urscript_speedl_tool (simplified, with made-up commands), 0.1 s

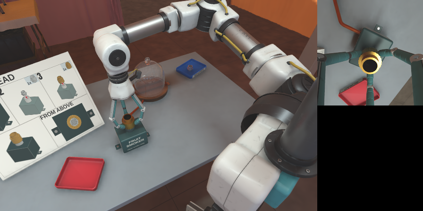R -134 562 478, 0 100 0, 37 0 -93, 40, tips 0 -26 198, 22 13 199, -23 13 199. Base. Camera 688, -3 71 70, 100 4 0

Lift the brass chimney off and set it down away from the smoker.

speedl(in_tool([-0.008, 0.007, -0.001, -0.07, -0.03, -2.17]), a=5)
rq_move(219)
set_thumb([0.000, 0.000, 0.000])
set_index([0.000, 0.000, 0.000])
set_middle([0.000, 0.000, 0.000])
set_base([0.000, 0.000, 0.00])
